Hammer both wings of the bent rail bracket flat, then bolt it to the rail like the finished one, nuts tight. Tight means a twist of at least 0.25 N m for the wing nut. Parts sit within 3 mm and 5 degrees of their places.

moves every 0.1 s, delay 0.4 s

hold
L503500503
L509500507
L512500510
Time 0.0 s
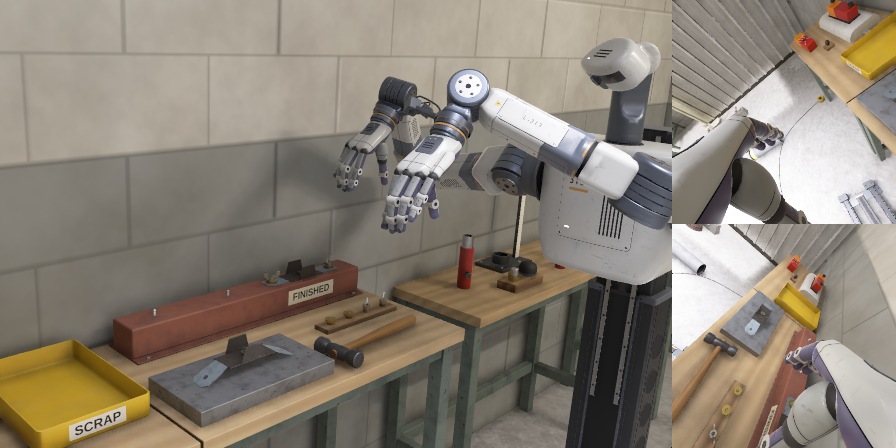C515 R519587650500600500430500429096t515488623i521606624m504606625r487607622l472604602e557593726 L533577535500600500570500571096t515512623i521394624m504394625r487393622l472396602e623558523

L513500510e507497494
L509500508e506495496
hold
L501500501
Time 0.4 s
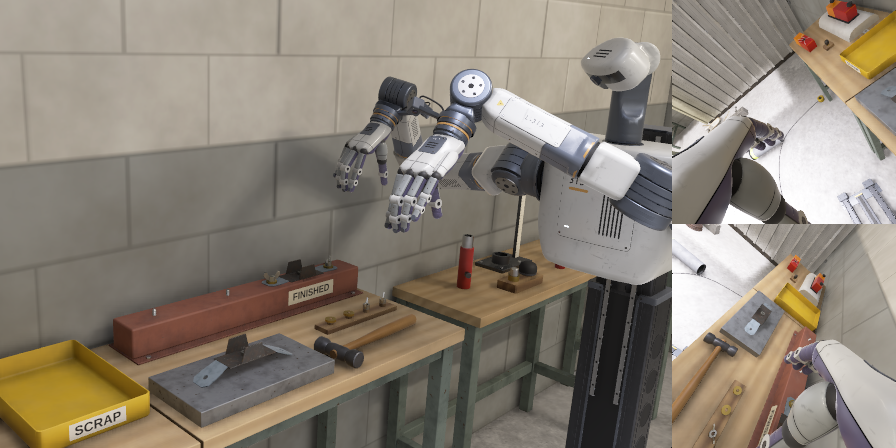C515 R519587650500600500430500429096t515488623i521606624m504606625r487607622l472604602e557593726 L536577538500600500570500571096t515512623i521394624m504394625r487393622l472396602e624559522

hold
hold
hold
R500497500e500496500 L500497500e500496500
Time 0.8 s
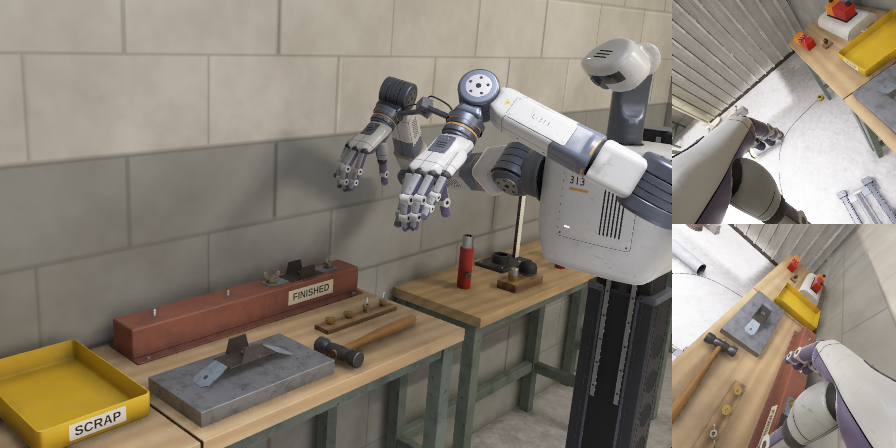C515 R519587650500600500430500429096t515488623i521606624m504606625r487607622l472604602e557593726 L538577539500600500570500571096t515512623i521394624m504394625r487393622l472396602e625557521

R500491500e500491500 L500491500e500491500
R500484500e500484500 L500484500e500484500
R500479500e500480500 L500479500e500480500
R500475500e499476499 L500475500e500476501
R500474500e498476499 L500474500e500475501
R500474500e498476499 L500474500e500476501
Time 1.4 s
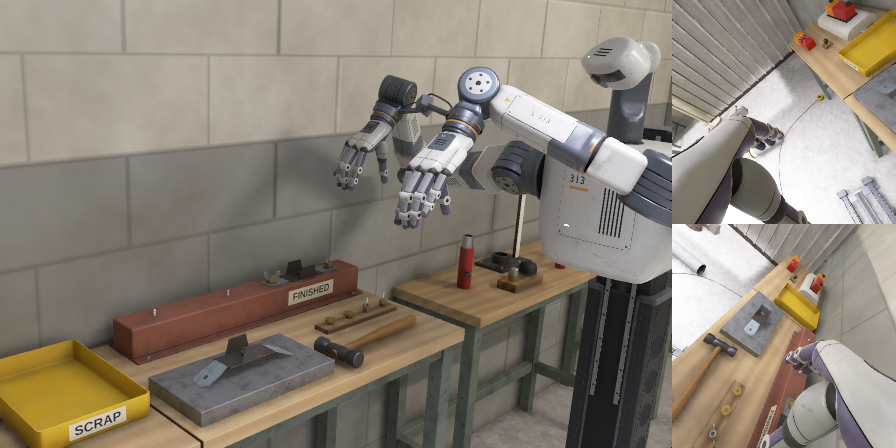C515 R519585650500600500430500429096t515488623i521606624m504606625r487607622l472604602e557592726 L538575539500600500570500571096t515512623i521394624m504394625r487393622l472396602e625556521

R500476500e499477500 L500477500e500478500
R500479500e501479500 L500479500e500479500
R500478500e500478500 L500478500e500477500
R500478500e501478500 L500478500e500478500
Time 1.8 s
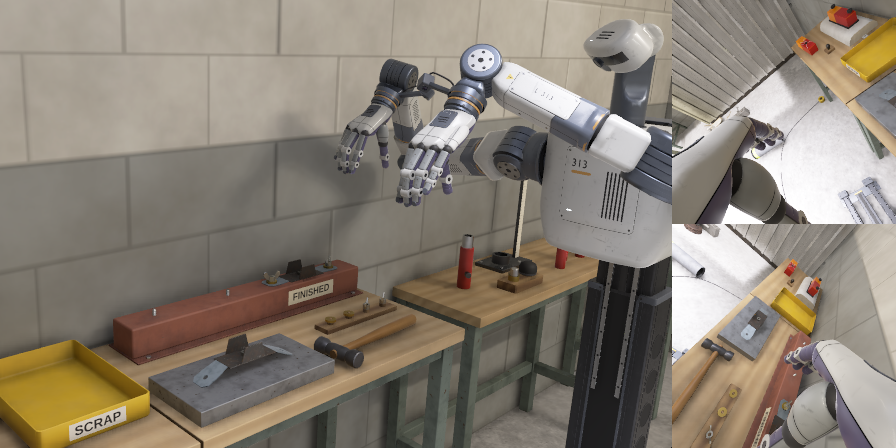C515 R519575650500600500430500429096t515488623i521606624m504606625r487607622l472604602e556582725 L538565539500600500570500571096t515512623i521394624m504394625r487393622l472396602e625546521

R500478500e501478500 L500478500e500478499
R500477500e501477500 L500477500e500477500
R500476500e500476500 L500475499e500475500
R500475500e500475500 L500475500e500475500
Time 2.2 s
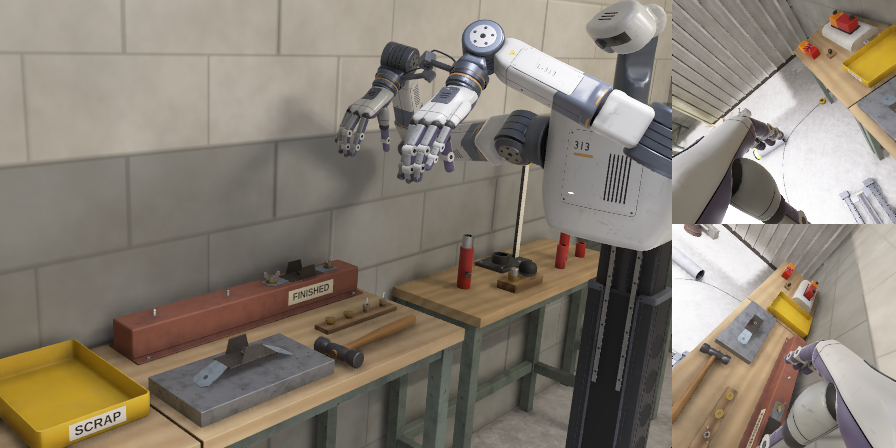C515 R519565650500600500430500429096t515488623i521606624m504606625r487607622l472604602e556571725 L538554539500600500570500571096t515512623i521394624m504394625r487393622l472396602e625535521

R500477500e500476500 L500477500e500476500
R500478500e501478501 L500479500e500478500
R500478500e500478500 L500478500e500478500
R500479500e500479500 L500479500e500479500
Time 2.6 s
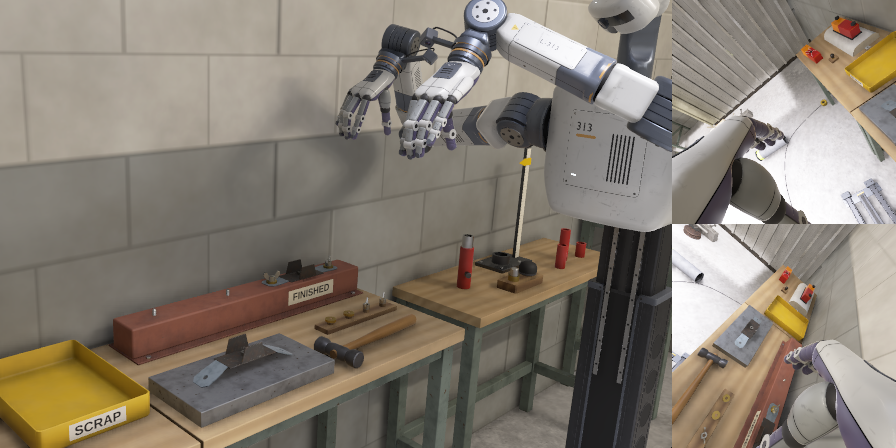C515 R519555650500600500430500429096t515488623i521606624m504606625r487607622l472604602e556561725 L538545539500600500570500571096t515512623i521394624m504394625r487393622l472396602e625525521

R500481500e501480501 L500481500e500480499
R500487500e504484502 L500487500e501484498
R500493500e504490503 L500493500
Re502497502
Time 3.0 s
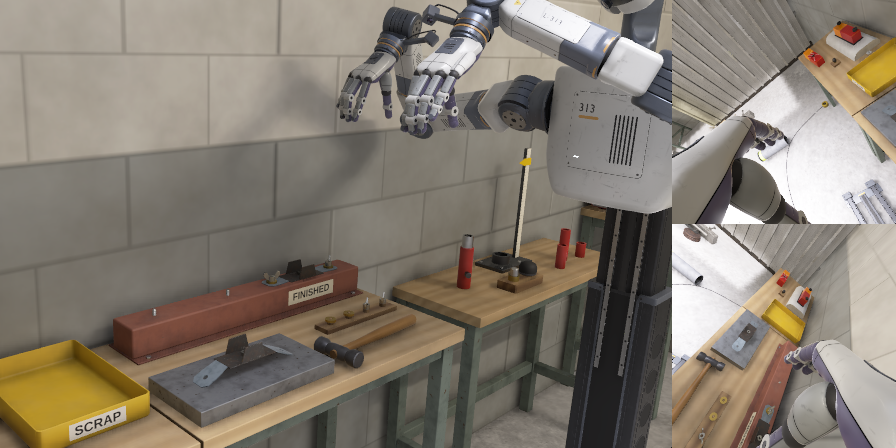C515 R519547650500600500430500429096t515488623i521606624m504606625r487607622l472604602e556554725 L538537539500600500570500571096t515512623i521394624m504394625r487393622l472396602e625518521

R500500500 L500500500
hold
hold
hold
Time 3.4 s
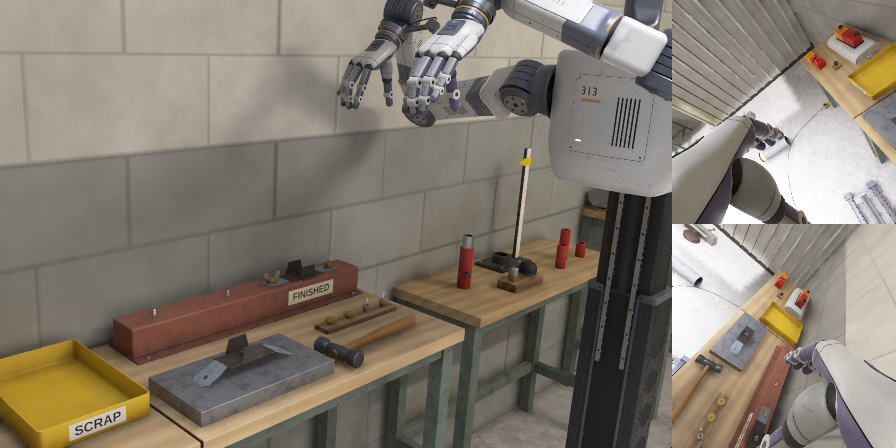C515 R519541650500600500430500429096t515488623i521606624m504606625r487607622l472604602e558547726 L539531539500600500570500571096t515512623i521394624m504394625r487393622l472396602e625512520

B501500499
B504500495
B509500487
B516500478
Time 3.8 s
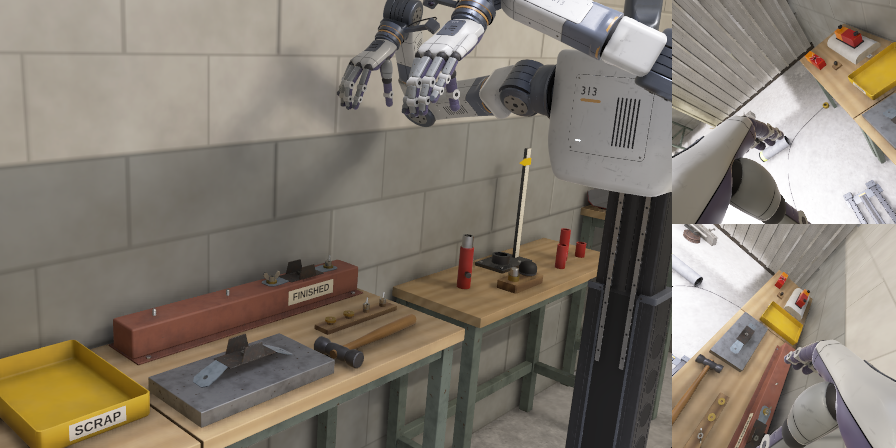C515 R519541650500600500430500429096t515488623i521606624m504606625r487607622l472604602e557548726 L538531539500600500570500571096t515512623i521394624m504394625r487393622l472396602e625512521

B522500469
B528501461
B535502453
B540504447
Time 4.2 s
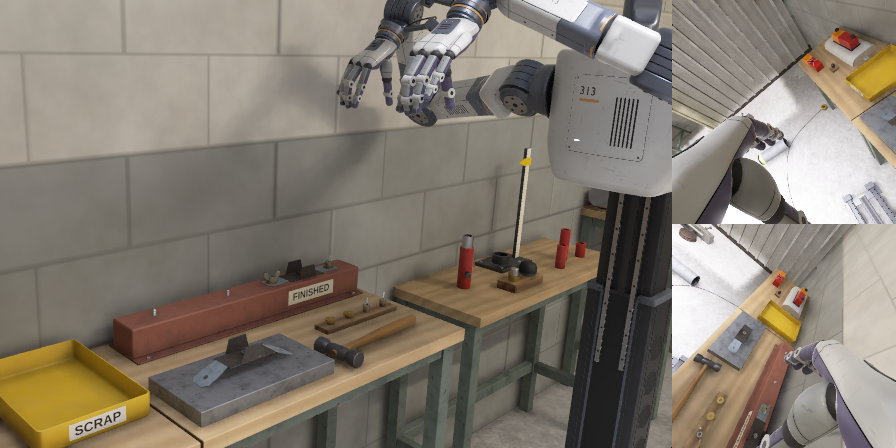C515 R518541652500600500428500430096t515488623i521606624m504606625r487607622l472604602e558548726 L535531541500600500572500570096t515512623i521394624m504394625r487393622l472396602e622512520

B545506441
B550508435
B556512429
B560516425
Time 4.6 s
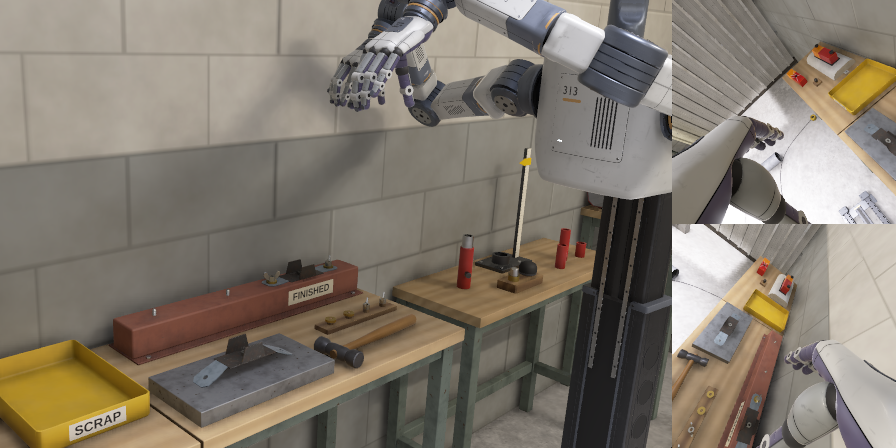C515 R513541660500600500420500440096t515488623i521606624m504606625r487607622l472604602e561548728 L516531547500600500580500560096t515512623i521394624m504394625r487393622l472396602e602512516

B562520421
B562525420
B562529418
B562533416
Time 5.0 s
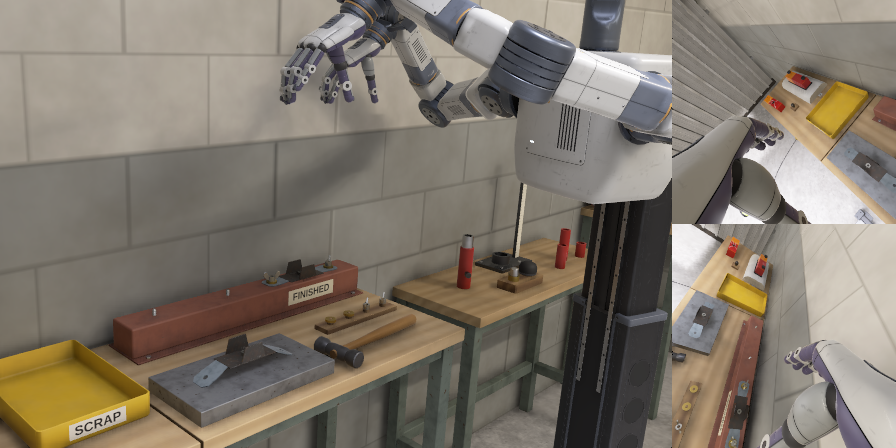C515 R508541670500600500410499457096t515488623i521606624m504606625r487607622l472604602e568548728 L488531559500600500590500543096t515512623i521394624m504394625r487393622l472396602e568512511

B560537416
B557541417
B552542420
B548544421
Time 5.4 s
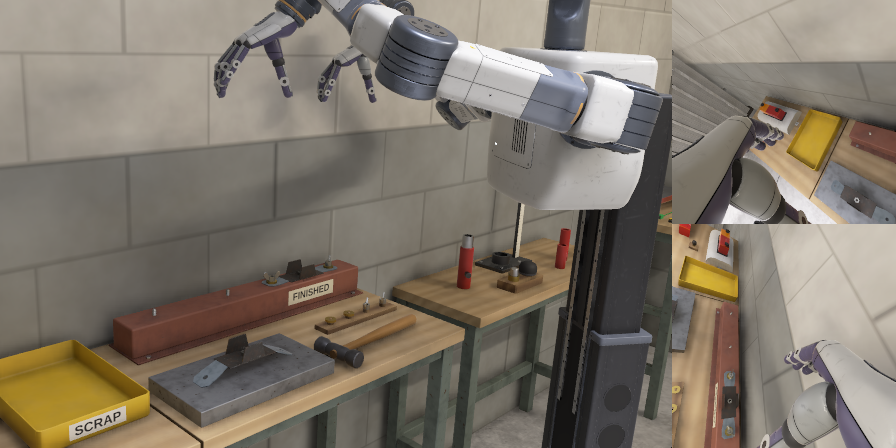C515 R507541676500600500402500480096t515488623i521606624m504606625r487607622l472604602e579548719 L461531573500600500598500520096t515512623i521394624m504394625r487393622l472396602e527512509

B542544425
B536542430
B531540435
B525537441
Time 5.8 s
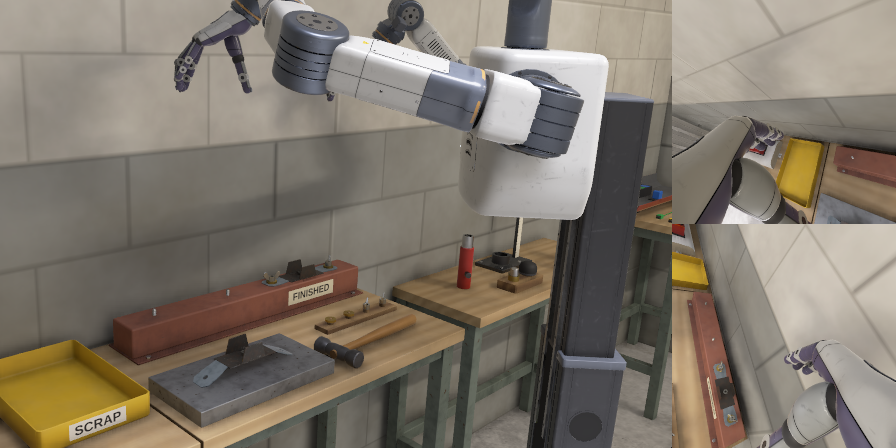C515 R512541677500600500400500507096t515488623i521606624m504606625r487607622l472604602e595548697 L440531590500600500600500493096t515512623i521394624m504394625r487393622l472396602e482512512

B520534447
B517529454
B513524462
B509519470
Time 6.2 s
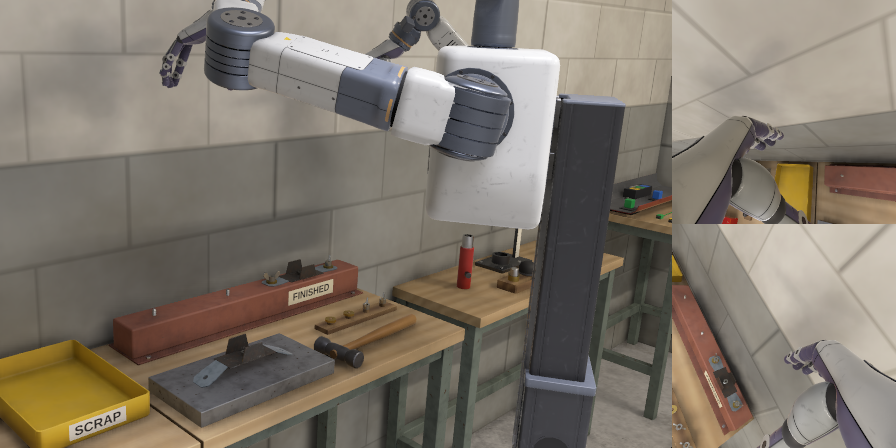C515 R520541674500600500403500525096t515488623i521606624m504606625r487607622l472604602e604548681 L434531601500600500597500475096t515512623i521394624m504394625r487393622l472396602e464512516

B506514478
B503509487
B501503495
hold
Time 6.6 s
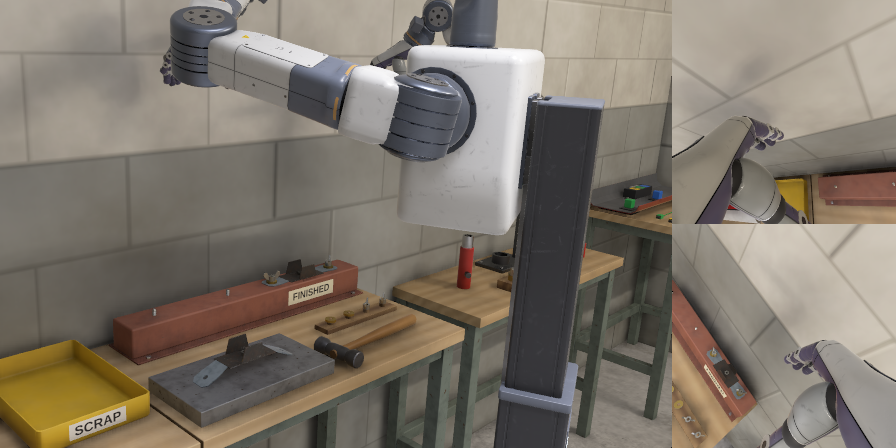C515 R528541670500600500407500537096t515488623i521606624m504606625r487607622l472604602e612548665 L433531609500600500593500463096t515512623i521394624m504394625r487393622l472396602e451512522

hold
hold
hold
hold
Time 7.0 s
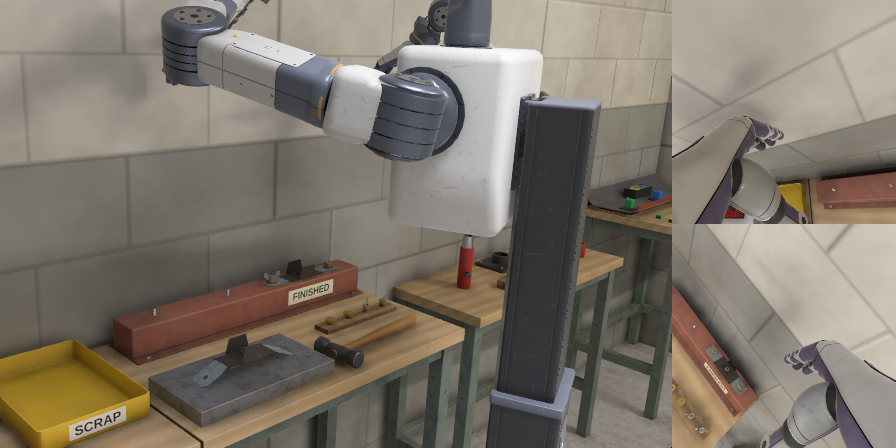C515 R531541668500600500408500540096t515488623i521606624m504606625r487607622l472604602e615548660 L434531611500600500592500460096t515512623i521394624m504394625r487393622l472396602e447512523

R495512498500501500500t500506501i500494501m500493500r500493500l500495503 L498509490500504500500t500496501i500505501m500505500r500505500l500503502
R490525497500502500500t500512501i500488501m500488500r500488500l500491505 L496520480500508500500
R485539495500503500500t500513501i500486501m500488500r500488500 L493531470500512500500i500506501m500505500r500505500l500503502
R481545493500503500500t500513500i500488500m500488500r500488500l501490504 L491535464500515500500t500497501i500501500m500501500r500504500l500503502
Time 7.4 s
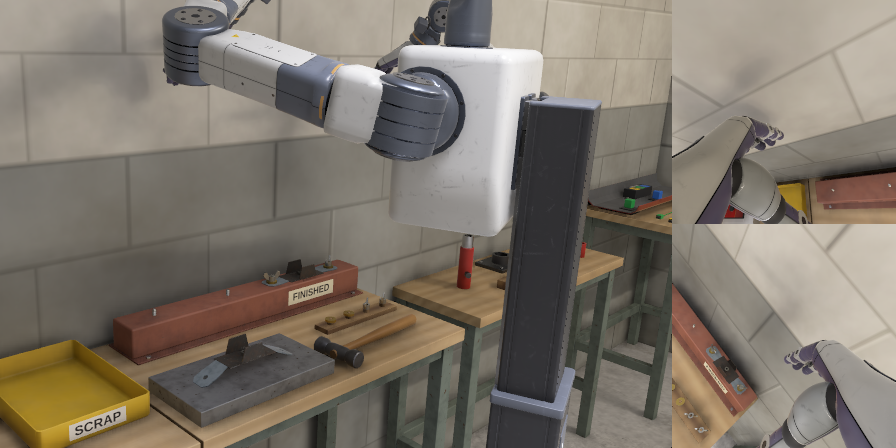C515 R531541669500600500408500540096t515488623i521606624m504606625r487607622l472604602e615547660 L434531611500600500592500460096t515512623i521394624m504394625r487393622l472396602e447512523

R480550492500503500500t500512500i500489500m500488500r500488500l501490503e505511493 L490538461500516499500t500489502i500505501m500502500
R480550493500504500500t500511500i500490500m500488500r500489500l500491502 L491538461500516499500t500497500i500501500m500503500
R481551493500504500500t500512500i500495500m500497500r500494500l500494501e501509497 L492539461500517500500t500489502i500506501
R482551492500504500500t500503500i500497500m500496500r500497500l500496500e499507499 L492539462500517500500t500479501i500512501m500507500
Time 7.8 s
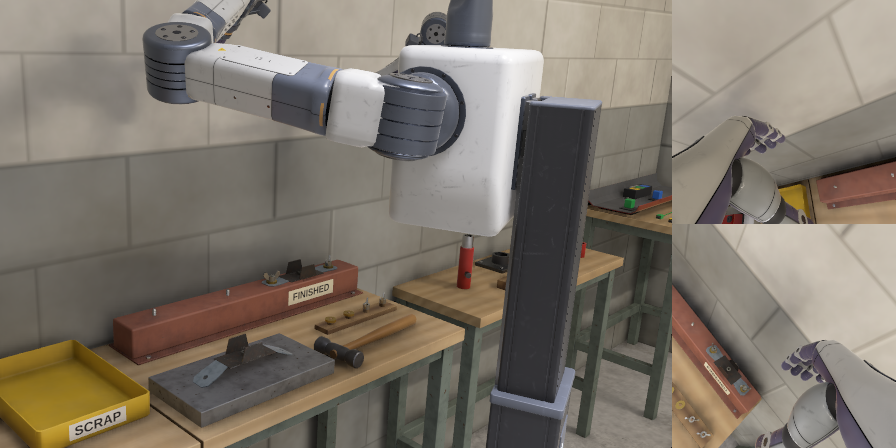C515 R526553668500600500410500543078t515500624i521592626m504594625r488595622l472596607e616550658 L432540603500600500586500449093t515508624i521401625m504399625r488399622l472399604e442518514

R484550489501504501500t501513498i500493499m500496499 L492539462500516500500t500503499i500499499m500501500
R485550486501504501500t500498500i500499500m500497500r500499500 L492539462500516499500m500499500e508524449
R487550483500504500500 L491538461500516499500e511520449
R490549481500503500500 L491538461500516500500
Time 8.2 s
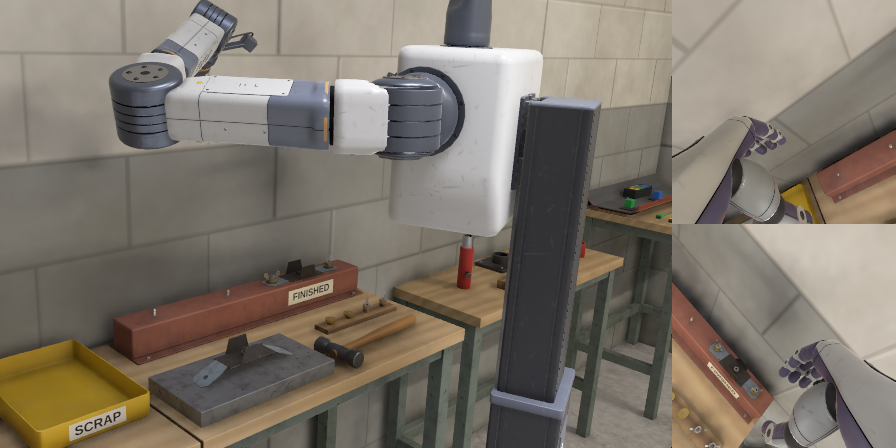C515 R518573665501600500412501547054t515514624i521582626m504584625r488583622l472585609e618553656 L427555587500600500572500430081t515499626i521405626m504402625r488401622l472401605e437531493

R493549479500503500500 L492539462500516500500i500499500
R494547477500503501500 L492537464500516500500
R497539479500503500500e478482518 L493531469500513500500
R500530482500503500500e476483516 L494525475500510500500
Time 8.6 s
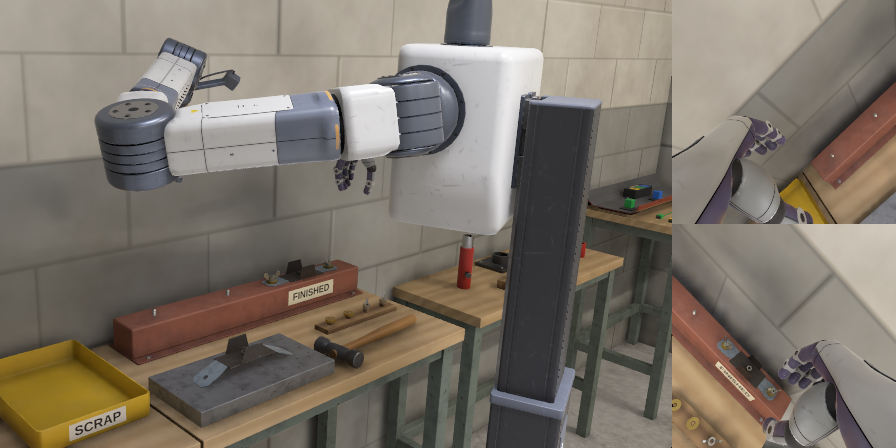C515 R512594659500600500415500552051t515514624i521580626m504581625r488582622l473583609e616551658 L423571572500600500554500416086t515503625i521403625m504402625r488401622l472401605e439541472

R502525484e481496509 L495521479500509500500
R503527482500502500500e494527496 L495523477500510500500
R504534475500503500500e504556482 L494530470500513500500
R506539466 L493535464500515500500
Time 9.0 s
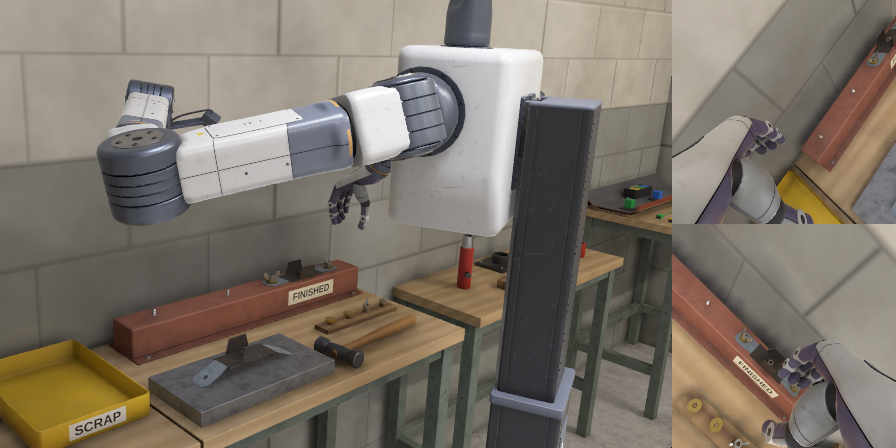C515 R510611651500600500417500555053t515513624i521581626m504581625r488582622l473583609e609547664 L420585558500600500536500407087t515504624i521402625m504402625r488401622l472401605e445547456

R508540461500502500500 L491538461500516500500
R510538460500503500500 L491536464500515500500
R512536460500503500500 L493529471500512500500
R515534460500502499500 L496519481500508500500
